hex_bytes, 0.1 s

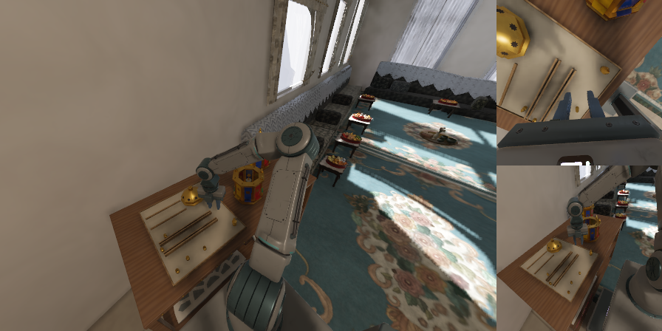R -150 628 496, 1 100 0, 99 -1 -17, 30. Base. Camera 795, 1 61 79, 100 -1 0

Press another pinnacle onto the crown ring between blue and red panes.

6E17D3871818812802BA8800800800
